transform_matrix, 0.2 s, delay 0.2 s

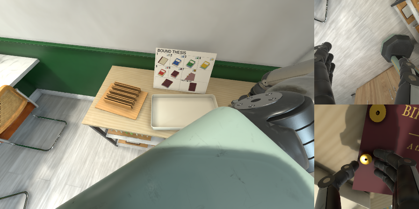R 162 -714 835, 0 0 -100, -98 -21 0, 29, tips 0 -24 144, 23 22 146, 0 23 147, -23 22 146. L 389 578 1132, 0 0 -100, 0 -100 0, 126, tips 0 76 145, 23 -74 147, 0 -74 147, -23 -74 147. Base. Head -32 58. Camera 112 -37 1552, 45 -27 -85, -52 -85 0
right matrix: 0.215 -0.977 0.003 0.162 -0.977 -0.215 0.001 -0.714 0.000 -0.003 -1.000 0.835; gripper: 0.029; thumb: 0.000 -0.024 0.144; index: 0.023 0.022 0.146; middle: 0.000 0.023 0.147; ring: -0.023 0.022 0.146
left matrix: 1.000 -0.001 -0.002 0.389 -0.001 -1.000 0.001 0.578 -0.002 -0.001 -1.000 1.132; gripper: 0.126; thumb: 0.000 0.076 0.145; index: 0.023 -0.074 0.147; middle: 0.000 -0.074 0.147; ring: -0.023 -0.074 0.147
base: 0.000 0.000 0.000
head: -0.551 1.017

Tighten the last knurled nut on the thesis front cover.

right matrix: 0.782 -0.623 0.000 0.158 -0.623 -0.782 0.004 -0.717 -0.003 -0.004 -1.000 0.830; middle: 0.000 0.022 0.147; ring: -0.023 0.021 0.146
left matrix: 1.000 -0.001 -0.002 0.389 -0.001 -1.000 0.000 0.578 -0.002 0.000 -1.000 1.132
head: -0.549 1.017
